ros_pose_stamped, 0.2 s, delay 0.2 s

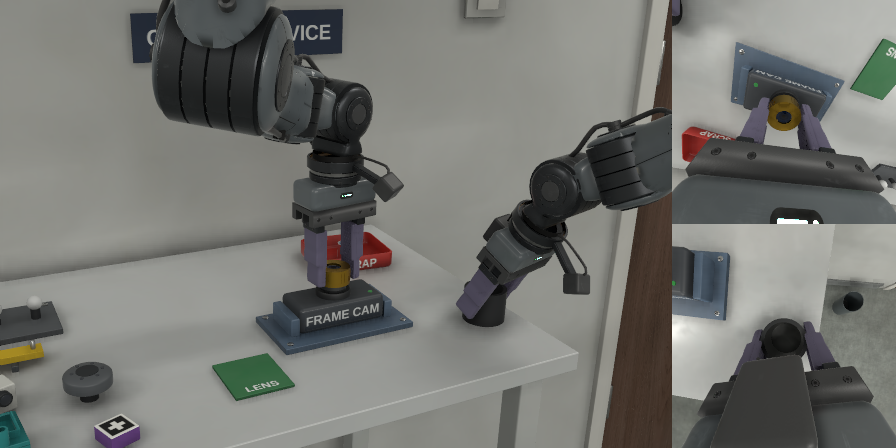R 296 -172 828, 48 14 -87, 28 -96 0, 55. L 364 18 874, 0 0 -100, -13 99 0, 42. Base. Camera -474 452 1270, 84 -44 -33, -46 -89 2
right_pose: {position: {x: 0.2956, y: -0.1719, z: 0.8277}, orientation: {x: -0.956, y: -0.136, z: -0.255, w: 0.037}}
right_gripper: {position: 0.0546}
left_pose: {position: {x: 0.3644, y: 0.0177, z: 0.8744}, orientation: {x: 0.065, y: -0.998, z: 0.001, w: 0.001}}
left_gripper: {position: 0.0416}
base: {forward: 0.0000, left: 0.0000, turn_left: 0.000}

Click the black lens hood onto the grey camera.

right_pose: {position: {x: 0.2951, y: -0.1723, z: 0.8278}, orientation: {x: -0.956, y: -0.136, z: -0.256, w: 0.037}}
right_gripper: {position: 0.0449}
left_pose: {position: {x: 0.3648, y: 0.0167, z: 0.8744}, orientation: {x: -0.374, y: -0.927, z: 0.000, w: 0.001}}
left_gripper: {position: 0.0320}
